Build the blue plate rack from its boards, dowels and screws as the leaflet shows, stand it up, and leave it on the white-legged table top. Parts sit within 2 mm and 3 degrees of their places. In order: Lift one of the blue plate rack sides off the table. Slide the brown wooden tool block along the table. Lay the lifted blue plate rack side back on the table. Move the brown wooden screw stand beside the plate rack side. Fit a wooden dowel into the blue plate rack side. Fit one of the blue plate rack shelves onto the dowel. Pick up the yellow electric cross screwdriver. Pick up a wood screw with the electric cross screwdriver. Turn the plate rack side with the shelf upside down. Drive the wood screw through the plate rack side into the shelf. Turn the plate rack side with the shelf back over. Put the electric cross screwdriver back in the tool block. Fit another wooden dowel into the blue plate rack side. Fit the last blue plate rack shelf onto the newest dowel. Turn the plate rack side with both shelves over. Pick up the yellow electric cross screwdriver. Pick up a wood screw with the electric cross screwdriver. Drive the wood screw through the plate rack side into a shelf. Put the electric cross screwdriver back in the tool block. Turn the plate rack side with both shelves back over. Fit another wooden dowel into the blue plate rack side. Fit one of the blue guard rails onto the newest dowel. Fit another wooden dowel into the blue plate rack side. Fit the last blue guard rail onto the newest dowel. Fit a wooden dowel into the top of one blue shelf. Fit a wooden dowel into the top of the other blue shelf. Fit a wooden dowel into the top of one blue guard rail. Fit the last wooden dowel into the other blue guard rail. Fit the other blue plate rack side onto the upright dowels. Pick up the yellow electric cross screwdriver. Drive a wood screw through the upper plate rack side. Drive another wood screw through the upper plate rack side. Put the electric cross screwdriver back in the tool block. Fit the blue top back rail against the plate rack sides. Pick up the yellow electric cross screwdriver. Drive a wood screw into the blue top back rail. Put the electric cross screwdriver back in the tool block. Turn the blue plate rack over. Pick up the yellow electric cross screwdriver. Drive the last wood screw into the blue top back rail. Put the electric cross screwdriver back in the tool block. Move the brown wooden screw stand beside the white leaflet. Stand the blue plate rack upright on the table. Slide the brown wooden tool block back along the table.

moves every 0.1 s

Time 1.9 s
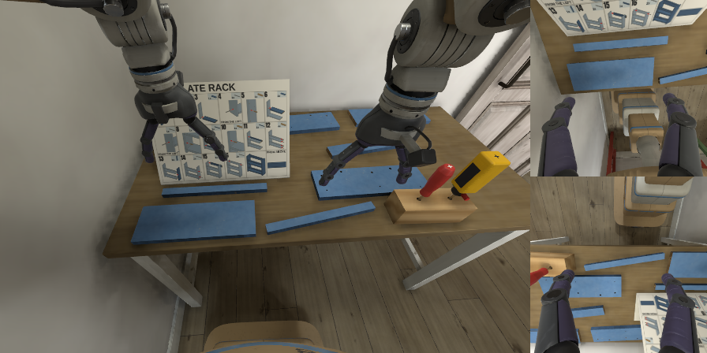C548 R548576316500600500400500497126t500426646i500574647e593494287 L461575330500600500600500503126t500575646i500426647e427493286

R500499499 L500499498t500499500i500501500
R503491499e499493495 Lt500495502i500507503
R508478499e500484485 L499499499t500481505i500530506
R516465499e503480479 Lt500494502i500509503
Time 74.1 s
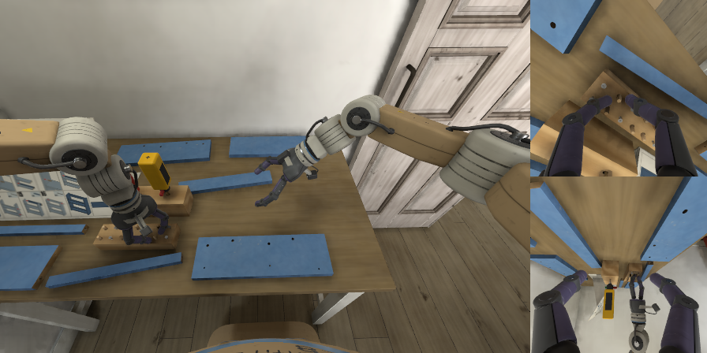C548 R497614342429570497504500400094t500444646i500555646e584556304 L427634316500600499429499429018t500518646i500483647e391536289

L500502499
hold
hold
hold
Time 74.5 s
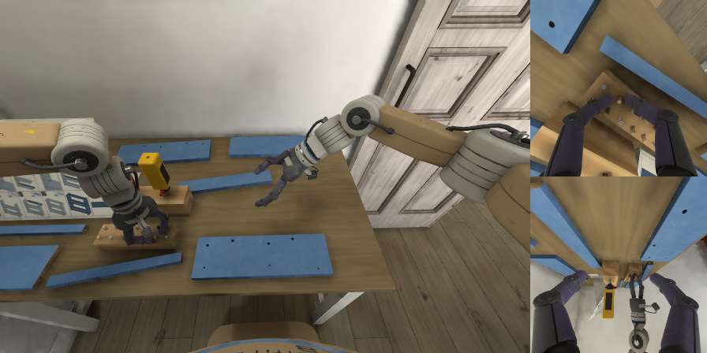C548 R497614343429570497504500400094t500444646i500555646e584556304 L427634317500600499429500429018t500518646i500483646e390536290

hold
hold
hold
hold
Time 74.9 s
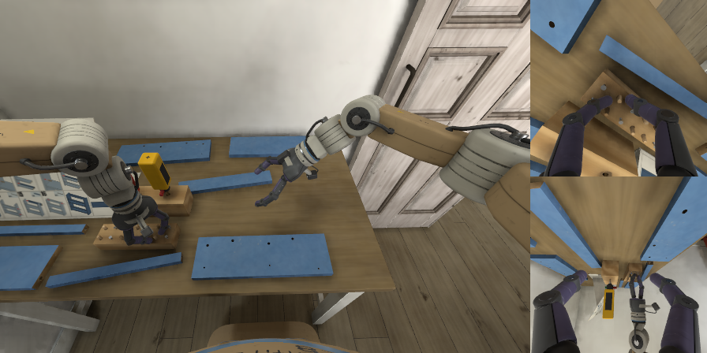C548 R497614343429570497504500400094t500444646i500555646e584556304 L427634317500600499429499429018t500518646i500483646e390536289

Li500499501
hold
hold
hold
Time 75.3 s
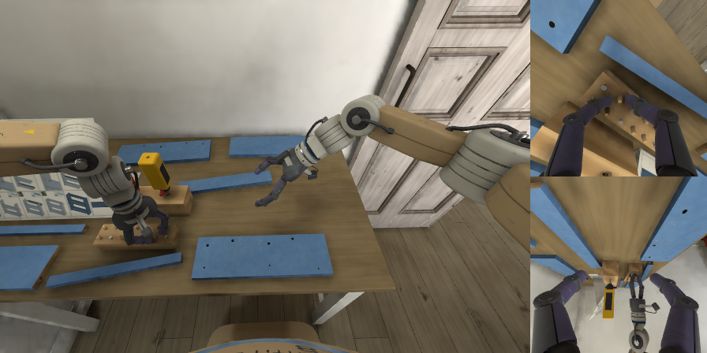C548 R497614343429570497504500400094t500444646i500555646e584556304 L427634317500600499429500429018t500518646i500483646e390536289

Lt500499500
hold
hold
hold
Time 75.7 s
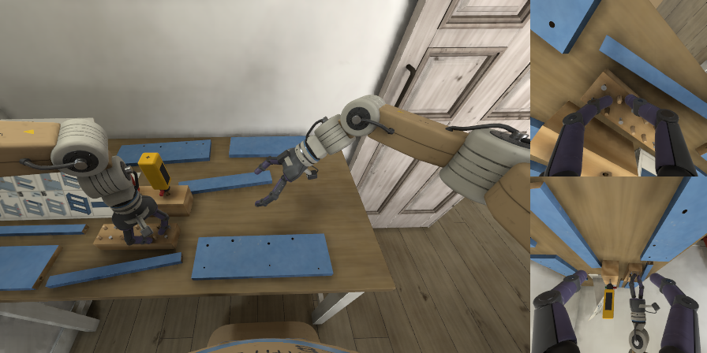C548 R497614343429570497504500400094t500444646i500555646e584556304 L427634317500600499429500429018t500518646i500483646e390536289

hold
Li500498501
hold
hold
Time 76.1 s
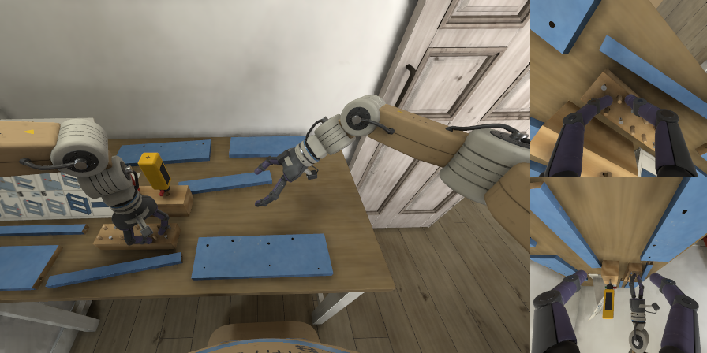C548 R497614343429570497504500400094t500444646i500555646e584556304 L427634317500600500429500429017t500517646i500483646e390536289

Lt500497500i500501501
Lt500495500i500505500
Lt500495500
Lt500495500i500505500
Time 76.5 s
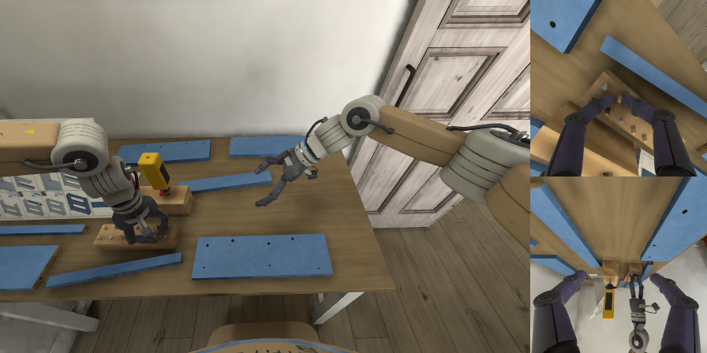C548 R497614343429570497504500400094t500444646i500555646e584556304 L427634317500600500429500429011t500513646i500486647e390536289

Lt500495500i500505500
Lt500495500i500505500
Lt500497500i500501500
Lt500495498i500507497
